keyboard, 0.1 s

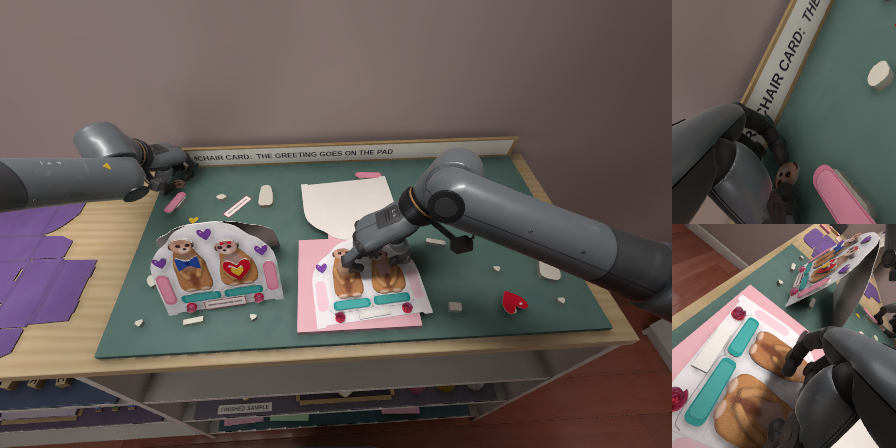R 73 516 324, 4 100 0, -100 4 -4, 28, tips 17 16 108, 27 77 109, 6 44 75, -13 40 67. L -373 541 566, -20 97 13, -42 3 -91, 10, tips 17 -27 108, 25 -63 109, 6 -45 65, -13 -42 58. Base. Camera 554, 0 77 63, 100 0 0

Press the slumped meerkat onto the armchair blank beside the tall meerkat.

R> d1 w5 q1 j1 L> x10
